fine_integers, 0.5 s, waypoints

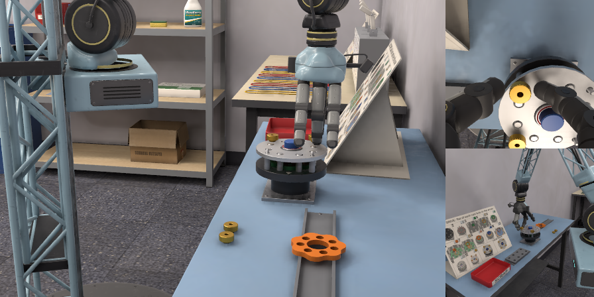R 477 -330 122, 1 0 -100, -41 -91 0, 32, tips 0 -29 176, 30 124 157, 0 26 178, -30 124 157. Camera 20 -1410 426, 22 93 -28, 97 -23 0
47692,-32964,12193,30720,-6571,95,3157,0,-2891,17579,3034,12435,15676,0,2596,17791,-3034,12431,15696

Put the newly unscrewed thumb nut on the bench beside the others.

47053,-32769,12181,30701,-6586,67,2822,0,-2591,17579,3034,12357,15753,0,2333,17795,-3034,12382,15700
